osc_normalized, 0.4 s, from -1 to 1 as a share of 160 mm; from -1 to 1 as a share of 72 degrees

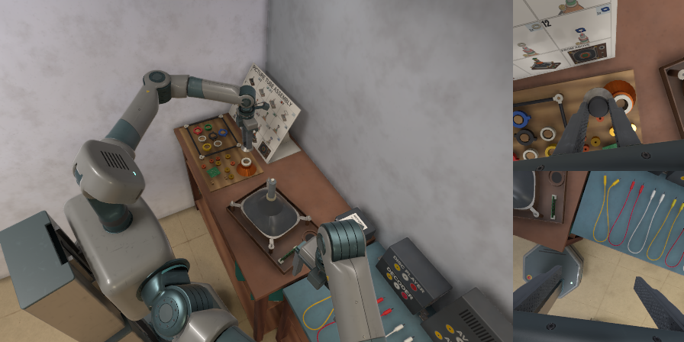R 347 -399 379, 0 0 -100, 0 -100 0, 128. L 682 311 129, 0 0 -100, -25 -97 0, 35. Base. Camera 54 -508 1144, 42 50 -76, 78 -63 2

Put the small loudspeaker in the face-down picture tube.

[0.000, -0.002, -0.001, 0.000, 0.000, 0.000, -1.00, -0.062, -0.561, 0.221, 0.000, 0.000, 0.000, 0.58, 0.000, 0.000, 0.000]
